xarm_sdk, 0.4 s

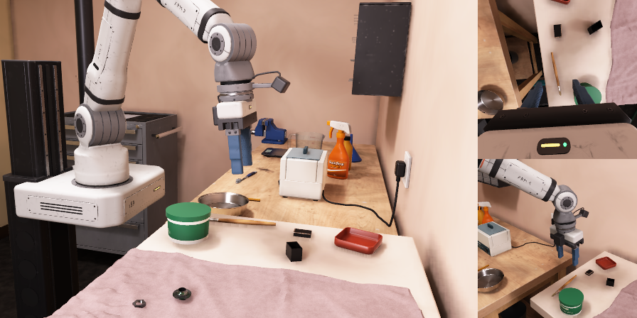R 526 -249 126, 11 1 -99, 0 -100 -1, 60. Camera 719 -1016 311, -25 94 -22, 97 26 3
arm.set_servo_cartesian([525.8, -249.5, 125.6, -179.6, -6.5, -0.1])
arm.set_gripper_position(466)

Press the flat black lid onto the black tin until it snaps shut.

arm.set_servo_cartesian([612.5, -257.6, 85.6, -179.4, -9.0, -0.1])
